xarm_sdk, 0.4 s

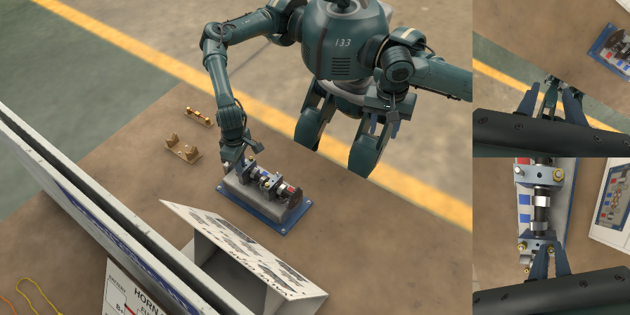R 540 -12 142, 0 0 -100, 95 31 0, 12. L 328 318 313, 1 -1 -100, 31 -95 2, 40. Base. Camera 1056 628 1141, -41 -51 -76, -66 73 -14
right.set_servo_cartesian([540.3, -11.9, 141.7, 179.9, -0.3, 107.9])
right.set_gripper_position(94)
left.set_servo_cartesian([328.5, 318.3, 313.1, 179.0, -0.3, 17.8])
left.set_gripper_position(311)
base.move(0.0, 0.0, 0.0)

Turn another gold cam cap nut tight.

right.set_servo_cartesian([540.3, -11.8, 140.8, 180.1, -0.3, 80.2])
right.set_gripper_position(210)
left.set_servo_cartesian([328.6, 318.3, 313.0, 179.0, -0.3, 17.8])
base.move(-0.2, 0.1, 0.0)
